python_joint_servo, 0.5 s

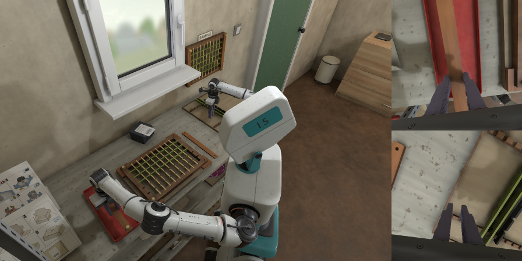R joints 77 95 -73 85 -89 94 2, 337 -622 86, 0 1 -100, -20 -98 -1, 18. L joints 108 16 -125 48 -57 82 -6, 620 208 111, 0 0 -100, -50 -87 0, 29. Torso joints 313. Base. Camera 136 623 1147, 17 -70 -69, -96 -26 2
right.servo_j([1.343, 1.655, -1.280, 1.476, -1.550, 1.634, 0.029])
right.gripper.move(0.018)
left.servo_j([1.893, 0.287, -2.174, 0.842, -1.003, 1.425, -0.102])
left.gripper.move(0.029)
torso.move(0.313)
base.move(0.000, 0.000, 0.000)

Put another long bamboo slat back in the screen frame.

right.servo_j([1.289, 1.626, -1.277, 1.092, -1.558, 1.586, -0.036])
left.gripper.move(0.000)
